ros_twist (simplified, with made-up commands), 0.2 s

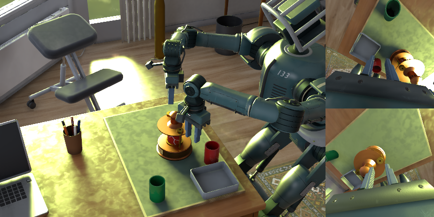R 497 -102 959, 6 6 -100, -31 -95 -8, 31. L 502 131 955, 0 -1 -100, 38 -92 1, 31. Base. Camera 1007 1242 1973, -27 -76 -59, -94 34 0

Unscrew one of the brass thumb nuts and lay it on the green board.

right_twist: {linear: {x: 0.015, y: 0.006, z: -0.037}, angular: {x: -0.20, y: 0.22, z: -0.27}}
right_gripper: {position: 0.031}
left_twist: {linear: {x: 0.000, y: 0.000, z: 0.000}, angular: {x: 0.00, y: 0.00, z: 0.00}}
left_gripper: {position: 0.031}
cmd_vel: {linear: {x: 0.000, y: 0.000}, angular: {z: 0.00}}
